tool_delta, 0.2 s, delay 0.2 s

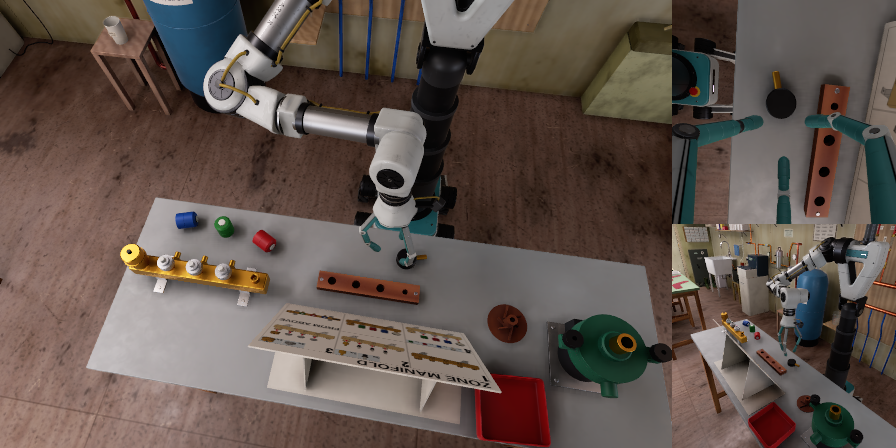R 118 878 377, 9 99 -11, -55 -4 -83, 59, tips 0 -36 200, 31 18 200, -31 18 200. Base. Camera 947, -1 89 45, 100 2 0

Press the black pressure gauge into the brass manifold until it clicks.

R526483525512497483500t500500500i500500500m500500500 B500500500
